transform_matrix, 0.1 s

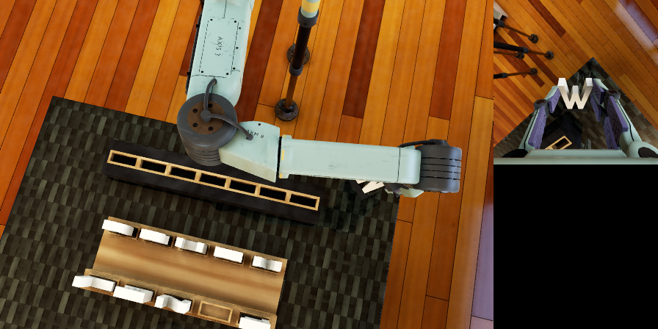R 505 392 828, -20 -4 -98, 64 75 -16, 53. Base. Camera 784 156 1745, -23 -6 -97, -27 96 1
matrix: -0.739 0.644 -0.197 0.505 0.662 0.748 -0.039 0.392 0.122 -0.159 -0.980 0.828; gripper: 0.053
base: 0.000 0.000 0.000

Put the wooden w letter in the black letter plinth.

matrix: -0.750 0.575 -0.327 0.515 0.599 0.800 0.032 0.384 0.280 -0.172 -0.944 0.840; gripper: 0.044
